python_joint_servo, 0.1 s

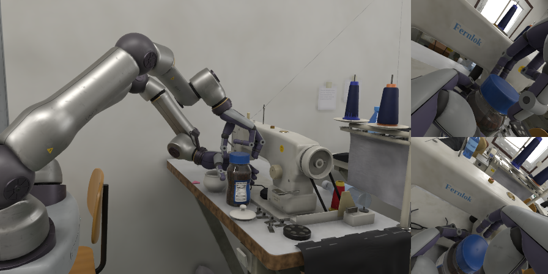R joints -40 58 75 -60 51 85, 622 105 155, 0 0 -100, 98 -19 0, 81, tips 16 2 137, 27 100 138, 5 100 138, -11 30 87. L joints 14 51 92 102 43 -75, 620 107 83, 14 -93 -34, -99 -15 2, 104, tips 16 9 136, 28 -112 138, 5 -111 138, -17 -111 134. Camera 183 -905 394, 30 94 -17, 95 -30 2
right.servo_j([-0.693, 1.009, 1.304, -1.050, 0.882, 1.488])
right.gripper.move(0.081)
right.move_thumb(0.016, 0.002, 0.137)
right.move_index(0.027, 0.100, 0.138)
right.move_middle(0.005, 0.100, 0.138)
right.move_ring(-0.011, 0.030, 0.087)
left.servo_j([0.250, 0.886, 1.597, 1.778, 0.754, -1.312])
left.gripper.move(0.104)
left.move_thumb(0.016, 0.009, 0.136)
left.move_index(0.028, -0.112, 0.138)
left.move_middle(0.005, -0.111, 0.138)
left.move_ring(-0.017, -0.111, 0.134)

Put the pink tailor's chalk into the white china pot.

right.servo_j([-0.693, 0.946, 1.346, -1.035, 0.890, 1.461])
right.gripper.move(0.080)
left.servo_j([0.269, 0.846, 1.616, 1.760, 0.750, -1.279])
left.gripper.move(0.106)
left.move_thumb(0.016, 0.010, 0.136)
left.move_index(0.028, -0.114, 0.138)
left.move_middle(0.005, -0.114, 0.138)
left.move_ring(-0.018, -0.114, 0.134)
